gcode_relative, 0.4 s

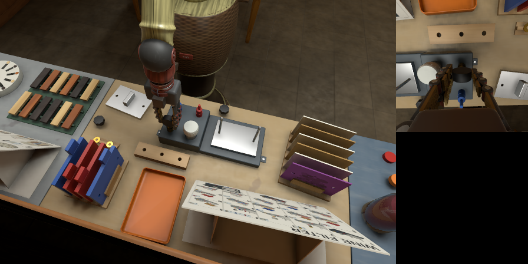R 580 42 115, 0 0 -100, -4 -100 0, 42. Base. Camera 983 227 785, -49 -10 -87, -23 97 2

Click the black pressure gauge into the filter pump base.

G91 G1 X-0.7 Y-0.6 Z-8.5 A0.0 B0.0 C0.0 S33.1
